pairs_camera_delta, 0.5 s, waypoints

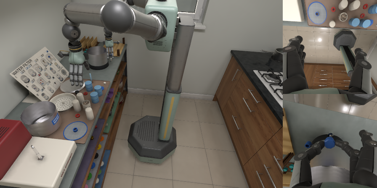R -309 -400 1591, -4 75 65, 16 65 -74, 23, tips 0 -22 144, 23 78 145, 0 19 146, -23 89 140. L -318 -103 865, -3 75 66, 12 -65 75, 126, tips 0 76 145, 23 -74 147, 0 -74 147, -23 -74 147. Base. Camera 1723, 3 -75 -66

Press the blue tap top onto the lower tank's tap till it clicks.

R: position x=+0 y=+0 z=-1 rotation rx=+0.0 ry=+0.0 rz=+0.0 grip=-14 thumb thumb_x=+0 thumb_y=+22 thumb_z=-10 index index_x=+0 index_y=+0 index_z=+0 middle middle_x=+0 middle_y=-34 middle_z=-18 ring ring_x=+0 ring_y=+1 ring_z=-1 | L: position x=+0 y=+0 z=+1 | base forward=+0 left=+0 turn_left=+0.0
